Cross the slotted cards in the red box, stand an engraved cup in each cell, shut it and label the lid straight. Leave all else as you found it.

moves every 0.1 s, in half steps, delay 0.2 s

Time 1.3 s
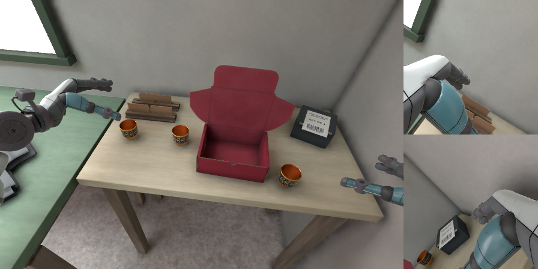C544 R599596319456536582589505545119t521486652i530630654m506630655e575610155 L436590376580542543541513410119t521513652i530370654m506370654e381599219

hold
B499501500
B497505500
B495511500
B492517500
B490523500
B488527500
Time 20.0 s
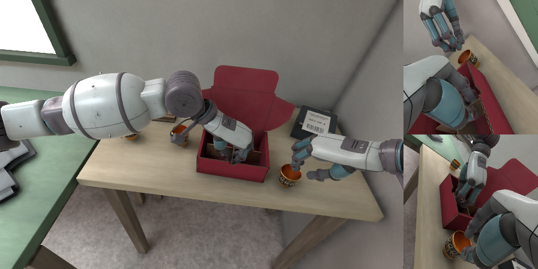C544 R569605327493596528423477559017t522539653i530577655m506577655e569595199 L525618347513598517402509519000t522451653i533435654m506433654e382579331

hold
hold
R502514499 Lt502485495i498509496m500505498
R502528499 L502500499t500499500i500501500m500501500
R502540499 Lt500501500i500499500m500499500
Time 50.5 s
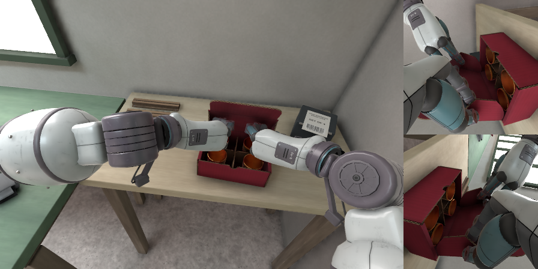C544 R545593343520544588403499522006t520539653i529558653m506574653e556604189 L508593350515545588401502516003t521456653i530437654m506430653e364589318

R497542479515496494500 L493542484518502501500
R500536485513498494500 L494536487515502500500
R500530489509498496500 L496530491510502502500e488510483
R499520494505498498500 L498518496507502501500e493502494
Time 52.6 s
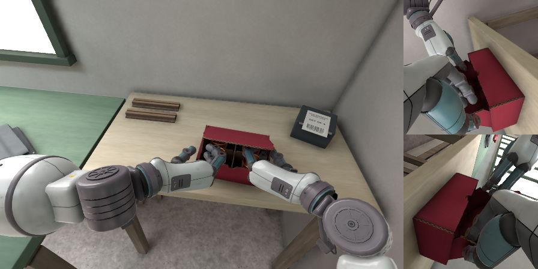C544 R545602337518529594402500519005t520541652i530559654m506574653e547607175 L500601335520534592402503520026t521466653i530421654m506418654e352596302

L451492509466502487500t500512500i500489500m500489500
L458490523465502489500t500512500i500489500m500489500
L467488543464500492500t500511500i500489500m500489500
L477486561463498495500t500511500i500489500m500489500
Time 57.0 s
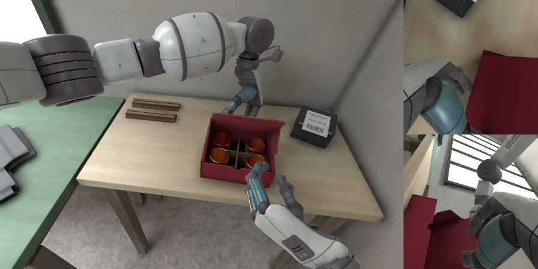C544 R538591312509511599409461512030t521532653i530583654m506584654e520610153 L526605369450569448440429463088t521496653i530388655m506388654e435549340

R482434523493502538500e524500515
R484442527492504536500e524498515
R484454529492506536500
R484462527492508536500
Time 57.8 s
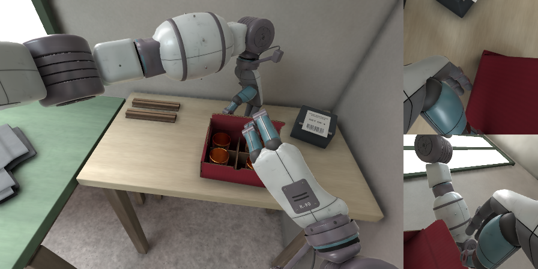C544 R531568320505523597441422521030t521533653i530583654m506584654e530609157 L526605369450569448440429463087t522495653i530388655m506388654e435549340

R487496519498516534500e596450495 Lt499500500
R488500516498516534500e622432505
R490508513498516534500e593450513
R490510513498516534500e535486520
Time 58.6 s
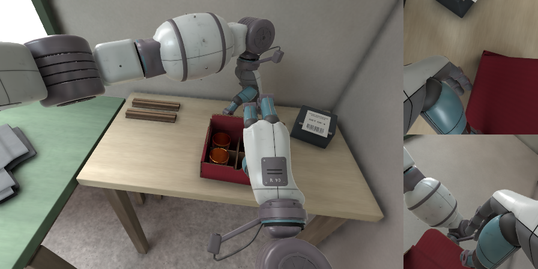C544 R527567327512533594491406534030t521533653i530583654m506584654e555597160 L526605369450569448440429463087t521496653i530388655m506388654e435549340

R499504503
hold
R500500500500500500500
hold
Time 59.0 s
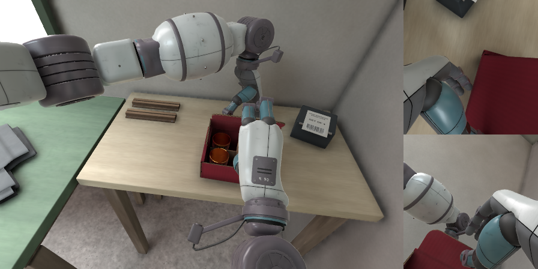C544 R525569328514535593504406535030t521533653i530583654m506584654e550601162 L526605369450569448440429463087t521496653i530388655m506388654e435549341

hold
hold
R502498499
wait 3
Re507496501
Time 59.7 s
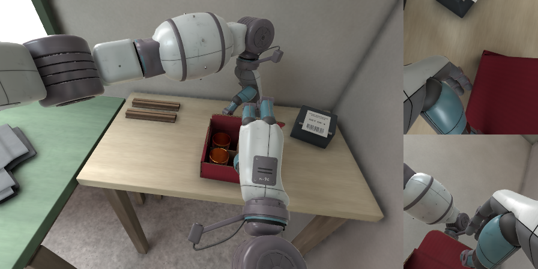C544 R526569328514535593504406535030t521533653i530583654m506584654e550601162 L526605369450569448440429463087t521496653i530388655m506388654e435549341

Re522486505
Re527484506 L502500499
hold
hold
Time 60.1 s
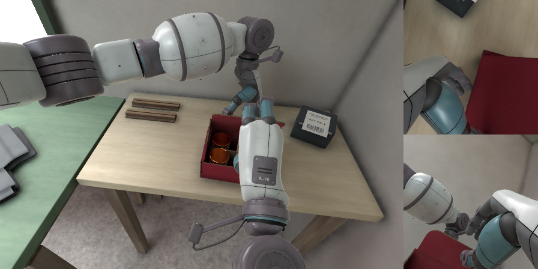C544 R526569328514535593504406534030t521533653i530583654m506584654e552600162 L526605369450569448440429463087t521496653i530388655m506388654e435549341

hold
R506494508496500502500
R512492517492498501500
R517494523487496501500
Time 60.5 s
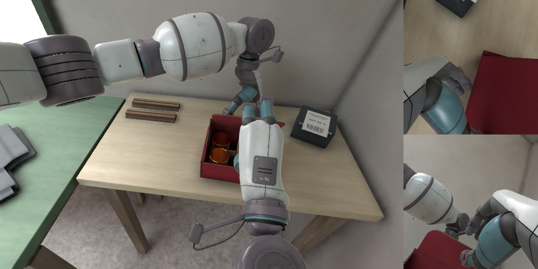C544 R526569328514535593504406535030t521533653i530583654m506584654e554599163 L526605369450569448440429463087t521496653i530388655m506388654e435549340

R516506526487496501500t500502500i500499500m500499500
R511516526t500505500i500496500m500495500
R504526520t500505500
R500524515t500505500i500496500m500495500
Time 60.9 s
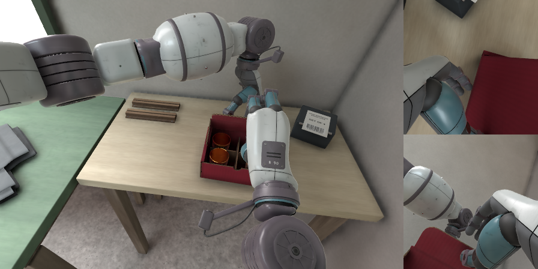C544 R529569333511542590505409542029t521534653i530583654m506583654e566592169 L527605369450569448440429463087t521496653i530388655m506388654e435549340

R500514509t500504500i500496500m500495500
R502506504t500504500i500496500m500495500 L501500502499502503500
Rt500504500i500496500m500495500 L503500501499504503500
Rt500504500i500496500m500495500 L504500500499508503500
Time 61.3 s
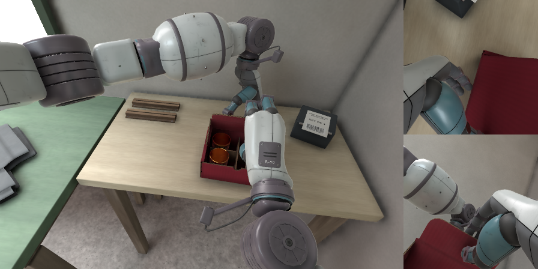C544 R529573336511542590504409542016t522540653i530577654m506576654e564594171 L526605369450569448440429463087t521496653i530388655m506388654e435549340

R500500500t500504500i500496500m500495500 L504500500498512505500
R498500501504500500500t500505500i500495500m500495500 L504498500498510505500
R500502500509500500500t500505500i500495500m500495500e448534486 L504498500499508503500
R498504496515500500500t500505500i500495500m500495500
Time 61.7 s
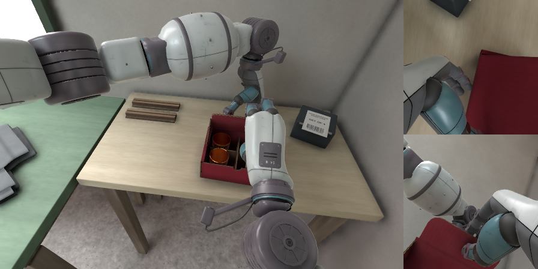C544 R529573336511542590504409542006t522544653i530572655m506570655e564594171 L527605369444566450441426468087t521496653i530388655m506388654e439548340

R498502496521500497500t500501500i500499500m500499500e385566479
R500508496521500497500t501509497i499495498m500497498e391558485
R503508497519502498500t502517494i499490496m501495497e426536491
R501508497519502498500t502522491i499487494m501492496e469514499
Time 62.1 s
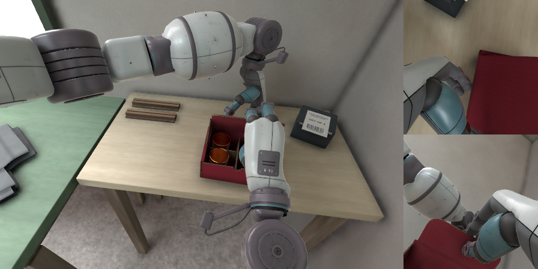C544 R529573336511531594504405531003t522546654i530570655m506568656e549603167 L527605369443566452440426470087t521496653i530388655m506388654e441546339

R500506500519500498500e519492504
R499506498521498497500t502521492i500486495m500491496
R499508498527500497500
R498512496535500495500
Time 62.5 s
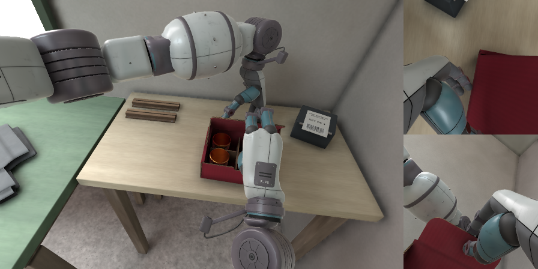C544 R529575335512519597503402519000t522548653i529569654m506568655e540608166 L527604369443566452440426469087t521496653i530388655m506388654e441546339

R498514495537500495500
R498516495537500495500
R500514496531500495500
R500514496524500496500
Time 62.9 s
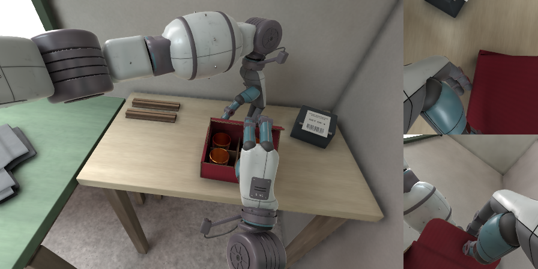C544 R529577334512497599500400497000t522548653i530569655m505568655e552602171 L527604369443566452440426469087t521496653i530388655m506388654e441546339

R500516496519500498500
R498522496515500500500
R499526498511500500500e501504517
R500532500508500499500
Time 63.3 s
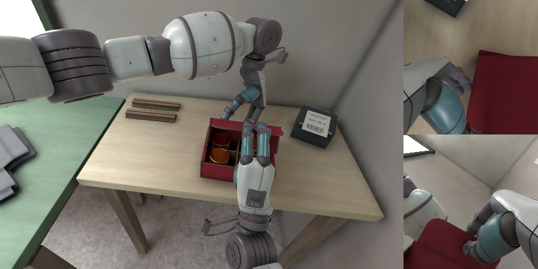C544 R529579333512481597498402481000t522548653i530568655m505568655e553603177 L527604369443566452440426469087t521496653i530388655m506388654e441546339

R501534502 Li500501500
R502534504
R502534504
R502534505t502515495i499491497m501493497
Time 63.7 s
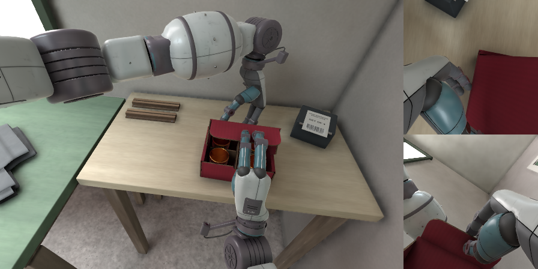C544 R528585332511476596497403476000t521549653i530567654m505568655e553604179 L527604369443566452440426469088t521496653i530388655m506388654e441546339

R502534505496500500500t501505498i500497499m500498499 Li500502500
R502530505492500501500t500501500i500501500m500501500
R502528505486500502500t500500499i500502500
R502526504479502503500m500501500 Li501502500
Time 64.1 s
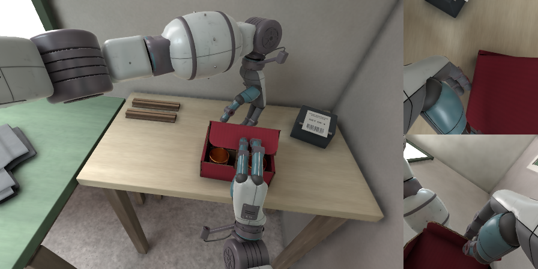C544 R528591332511477597497403477000t521547653i530566654m505568654e551605180 L527604369443566452440426469087t521496653i529388654m506388654e441546339

R503522501473502503500t500500499i500501500 L497500499500498500500
R502520499469500505500t500499499i500502499m500500499 L497502499501496497500
R502516499463500505500t501497499i500505499m500503498e509482457 L497502497502492495500
R503514501459500505500t501493499i500510499m501506498e503484453 L496502495501490493500
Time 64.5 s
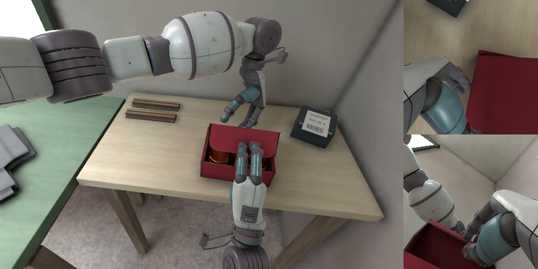C544 R528596332512490599498400491009t521543653i530571655m505574656e551604176 L527604369444567451440426468088t521496653i529387654m506388654e441546339

R501510502459500505500t501489500i500514500m501508498 L496502495503488492500i502502501
R500510500461498506500t500490500i500509501m501507498 L496504495503488492500
R499506498461498506500t500496501i500503501 L495502493503486492500i502502501
R499506498463500505500 L495502493503488492500
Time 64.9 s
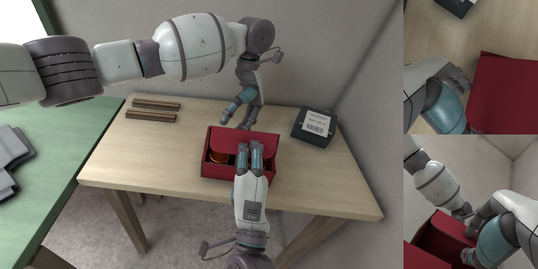C544 R529599332513517598502401517030t522534653i530583654m506585654e551602167 L527605369451571449439430461087t521496653i530388655m506388654e435550340

R497504499471500504500m500498500 L496502495501490493500e472510506
R497502499479500503500t500501500i500496499m500497501 L498502495500494496500
R500500500489500500500m500497501
R502502499496500500500 Lt501500500
